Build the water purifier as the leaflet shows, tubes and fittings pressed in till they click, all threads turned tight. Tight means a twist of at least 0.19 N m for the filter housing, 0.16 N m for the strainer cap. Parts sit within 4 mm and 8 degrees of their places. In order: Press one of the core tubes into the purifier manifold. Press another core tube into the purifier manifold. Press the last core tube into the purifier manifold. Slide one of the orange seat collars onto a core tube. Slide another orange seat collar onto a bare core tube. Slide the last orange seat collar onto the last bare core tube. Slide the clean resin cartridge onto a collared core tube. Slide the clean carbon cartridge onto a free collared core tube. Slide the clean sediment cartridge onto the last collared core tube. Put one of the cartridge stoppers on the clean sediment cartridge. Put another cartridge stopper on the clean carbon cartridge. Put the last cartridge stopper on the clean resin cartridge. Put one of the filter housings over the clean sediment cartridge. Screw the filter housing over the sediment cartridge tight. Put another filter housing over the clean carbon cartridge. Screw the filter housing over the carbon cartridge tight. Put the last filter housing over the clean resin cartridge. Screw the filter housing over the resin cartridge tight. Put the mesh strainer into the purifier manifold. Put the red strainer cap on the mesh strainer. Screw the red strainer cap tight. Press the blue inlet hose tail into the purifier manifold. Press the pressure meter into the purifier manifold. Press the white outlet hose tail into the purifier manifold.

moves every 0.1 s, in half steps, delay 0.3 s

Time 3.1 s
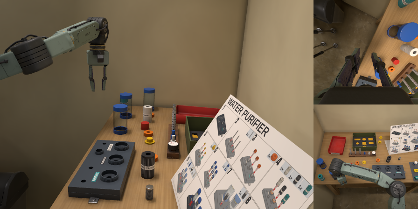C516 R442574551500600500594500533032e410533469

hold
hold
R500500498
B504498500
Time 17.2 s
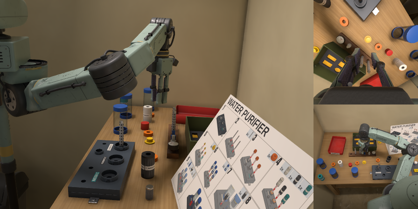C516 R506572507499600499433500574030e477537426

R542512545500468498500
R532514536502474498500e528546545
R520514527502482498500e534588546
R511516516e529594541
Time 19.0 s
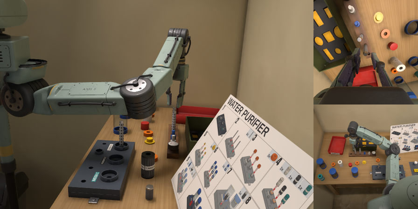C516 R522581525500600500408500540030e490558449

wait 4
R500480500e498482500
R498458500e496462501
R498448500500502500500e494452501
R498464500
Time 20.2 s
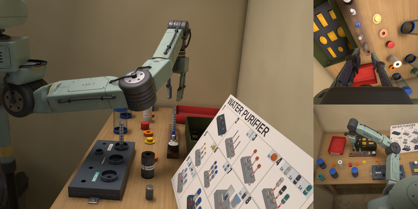C516 R521573525500600500409500541030e490551450

R500510498
R502518498
R502520500
R500514502502498500500e502518498
R498510502e502518500
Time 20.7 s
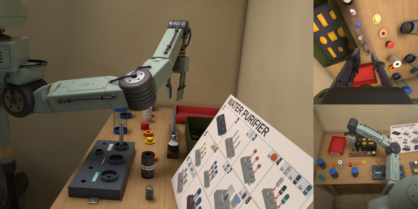C516 R521574525500600500409500541030e490551450

R500506500
R500504500
hold
hold
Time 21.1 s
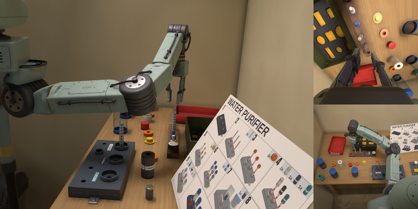C516 R521577525500600501408500540030e490555449

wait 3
R502514500498500500500
R504528499
R502526500e502522502
hold
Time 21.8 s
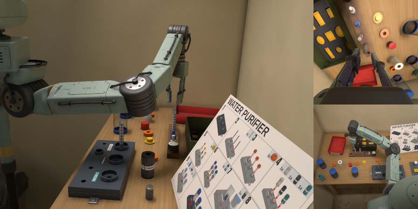C516 R522577525500600501408500540030e490556449

hold
hold
hold
hold
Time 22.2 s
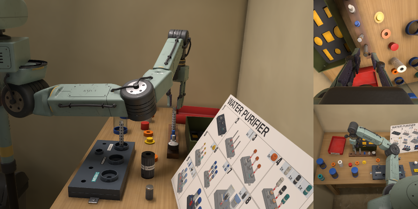C516 R522581525500600500408500540030e490558449

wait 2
R500480500e498480500
R498458500500502500500e496460501
R498446500e495450503
R498464500
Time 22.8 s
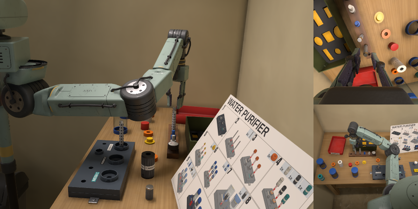C516 R522581525500600500408500540030e490558449

hold
hold
hold
hold
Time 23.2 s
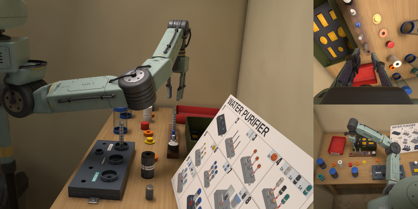C516 R522573525500600500409500541030e490551450

R500510500
R502518498
R502520498e504522499
R500514500
R498510502
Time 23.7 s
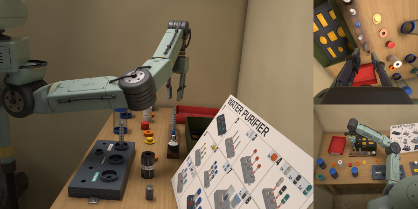C516 R522575525500600500409500541030e490552450

R500508502
hold
R500502500500498500500
hold
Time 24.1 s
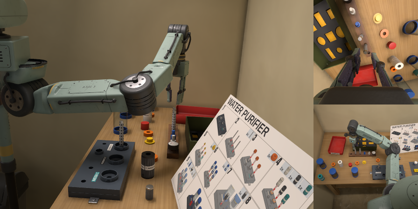C516 R522577525500600500409500541030e490554450

hold
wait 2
R500514500
R500528500e502528498
R500526500
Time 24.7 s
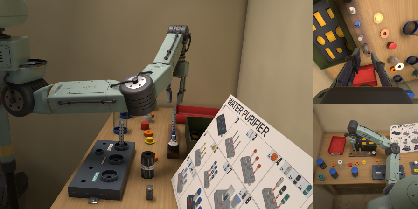C516 R522577525500600500408500540030e490555450

hold
hold
hold
hold
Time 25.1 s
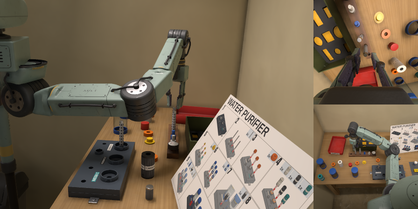C516 R522581525500600500408500540030e491559449

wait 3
R500480500
R500458500e496464501
R498446500502502500500e494448499
R498464500
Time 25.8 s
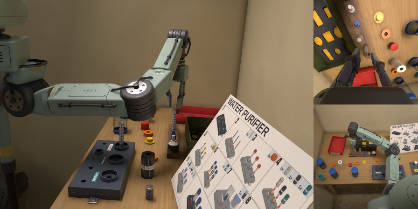C516 R522580525500600500408500540030e491558450

hold
hold
hold
hold
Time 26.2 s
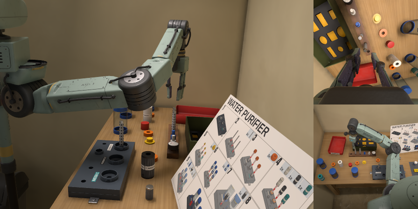C516 R521573525500600500409500541030e490551450

R500500500500506500500
R500502500500512500500e497484495
R500504500500522500500e494470491
R500504498500532500500e489458484
R500504498500538500500e484450483
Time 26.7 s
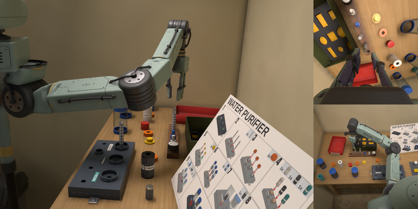C516 R521573525500600501410500543030e490551450

R500504500500540500500e483448487
R502504500500540500500
R502504500500540500500e493482495
R500506500500540502500
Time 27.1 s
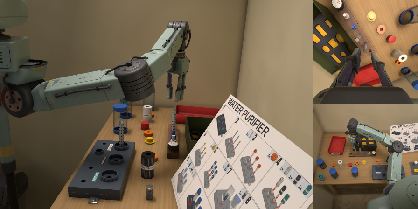C516 R521574525500600500422500562030e488544447

R500504500500540500500
R502504500500538500500
R502504500500538500500e497492496
R500506500500540500500
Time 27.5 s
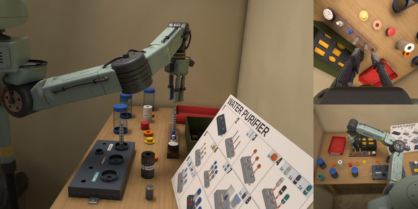C516 R522575525500600500446500584030e486538446

R500506498500540500500
R500506498500540500500
R502504500500538500500e495492497
R500504500500534500500
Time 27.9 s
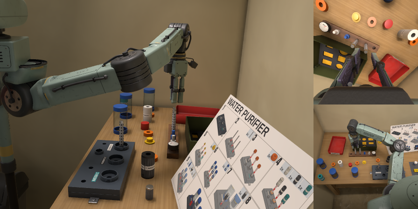C516 R522576525500600500472500596030e485537445

R500504500500530500500
R500502500500522500500
R502502500500516500500
R502500500500510500500
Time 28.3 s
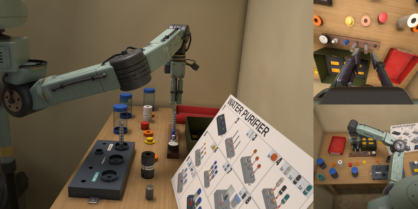C516 R522577525500600500496500600030e485536445

R500500500500506500500
hold
R500500500500502500500
hold
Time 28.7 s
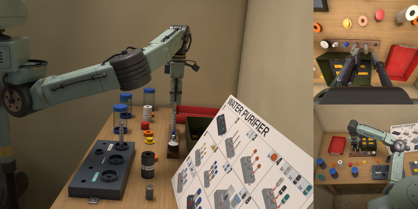C516 R522577525500600500505500600030e485536445

hold
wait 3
R498516500
R498532502e501510494
R500544502e502514491
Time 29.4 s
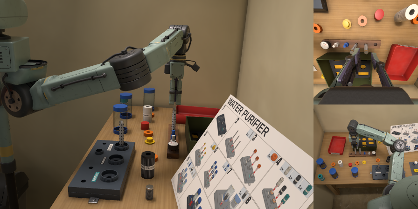C516 R522577525500600500506500600030e485536445

R500546500e505520493
R500544500e504522491
R500540500e503518493
R500530500
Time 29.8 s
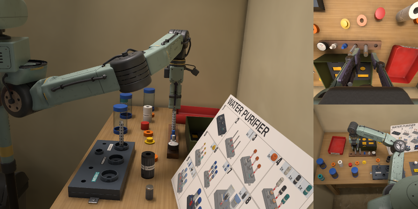C516 R522583525500600500506500600030e485538444

R500520500
hold
R500504500
hold
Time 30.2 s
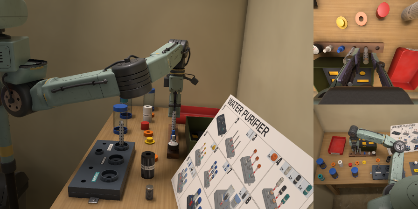C516 R522591525500600500506500600030e486542443

R500500500500500500476
hold
hold
hold
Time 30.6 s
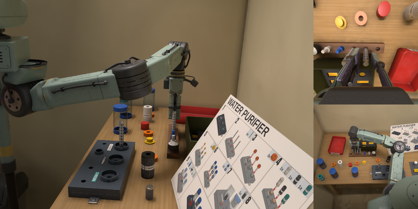C516 R522592525500600500506500600030e486543443

hold
hold
hold
hold
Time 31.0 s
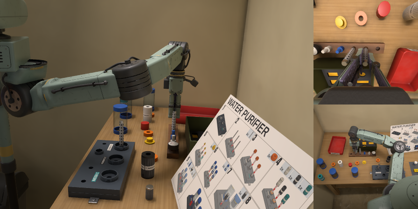C516 R522592525500600500506500600012e486543443

hold
hold
R500478500
R500450500
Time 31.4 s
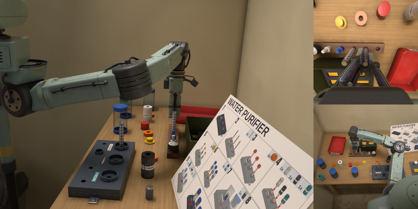C516 R522592525500600500506500600011e486543443

R498418500e492462512
R498398500e487448515
R500386498e486444519
R496388491500502500500e482446514
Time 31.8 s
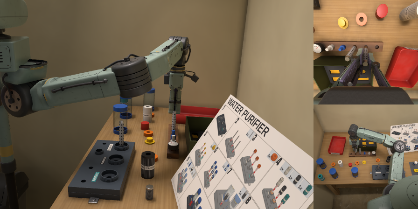C516 R522585525500600500506500600011e486541443

R479412468500512500500e476456482
R461436439500522500500e467466448
R448478415500528500500e460484414
R442510406500530502500e455500399
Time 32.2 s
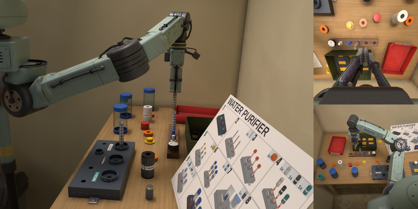C516 R520561522500600500509500600011e482528445

R439528402498532502500e448508396
R437530401498534502500e440512398
R438528404500532502500e436512405
R438528404500532502500e428514406
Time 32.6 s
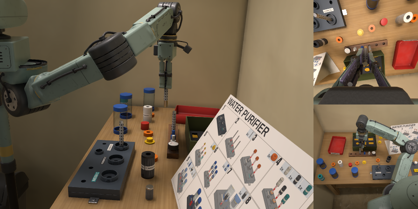C516 R510560507501600500526499596011e475526431

R440530404498532502500e421516412
R437532403498534502500e413522416
R437530403500534502500e408526421
R437528403500532502500e401528426
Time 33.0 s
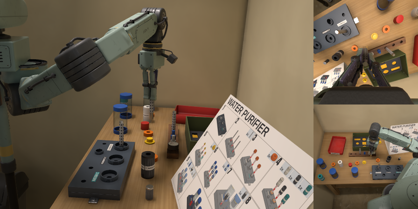C516 R496566485501600500550499587011e457529406

R440528404500532502500e397530435
R442528408498532502500e385516446
R449528421498528502500e384496462
R456528435498522502500e400500471
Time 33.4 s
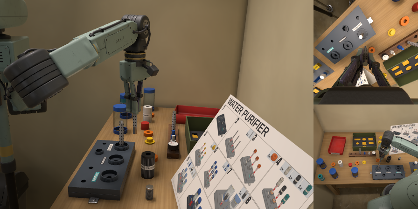C516 R485571468501600500566499575011e442533394

R471526459500514502500e439512482
R485524477e469516488
R496518489
R499510496500502500500
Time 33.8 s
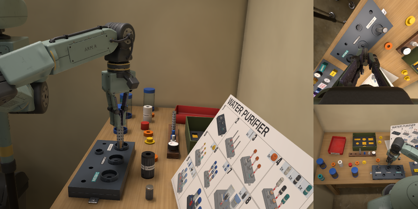C516 R475577452500600500579500561011e417536385

R500506500
hold
hold
hold
